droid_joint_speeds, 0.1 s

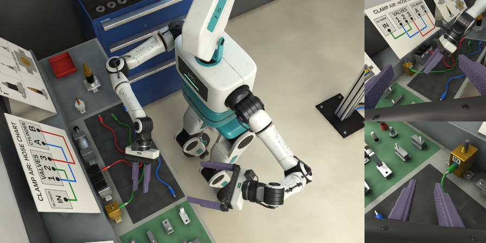R joints 83 6 -91 90 -130 51 65, 530 191 83, 48 57 -67, 60 -77 -22, 36. L joints -18 60 62 113 126 -83 140, 374 365 294, 58 -75 -32, -80 -59 -5, 128. Torso joints 360. Base. Camera 651 733 1463, -27 -44 -86, -83 56 -2

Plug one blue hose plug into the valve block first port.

[0.02, 0.23, -0.09, 0.25, 0.28, -0.34, -0.69, 0.72, 0.00, 0.00, 0.00, 0.01, 0.00, 0.00, 0.01, 0.00, 0.000, 0.000, 0.000, 0.00]
